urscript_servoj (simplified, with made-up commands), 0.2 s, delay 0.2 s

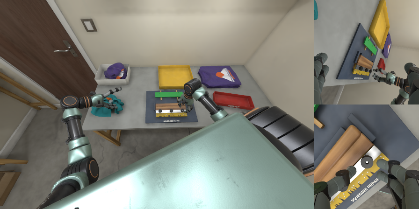R joints -6 33 111 34 -101 169, 388 -368 889, 0 0 -100, -92 -39 0, 34, tips 0 -26 146, 12 25 147, -12 25 147. L joints 23 0 82 58 -88 109, 578 38 1009, 17 -85 -50, 10 -49 86, 126, tips 0 75 145, 12 -74 147, -12 -74 147. Torso joints 806. Base. Camera 117 -30 1554, 48 -22 -85, -42 -91 0
right: servoj([-0.0998, 0.5811, 1.9321, 0.5918, -1.7675, 2.9448])
right: rq_move(186)
right: set_thumb([0.000, -0.026, 0.146])
right: set_index([0.012, 0.025, 0.147])
right: set_middle([-0.012, 0.025, 0.147])
left: servoj([0.4034, -0.0012, 1.4374, 1.0112, -1.5412, 1.9000])
left: rq_move(0)
left: set_thumb([0.000, 0.075, 0.145])
left: set_index([0.012, -0.074, 0.147])
left: set_middle([-0.012, -0.074, 0.147])
set_torso([0.806])
set_base([0.000, 0.000, 0.0000])

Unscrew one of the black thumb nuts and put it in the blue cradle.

right: servoj([-0.1006, 0.5797, 1.9250, 0.5902, -1.7639, 2.9483])
left: servoj([0.4037, -0.0013, 1.4363, 1.0113, -1.5410, 1.8994])
set_base([0.000, 0.000, 0.0002])
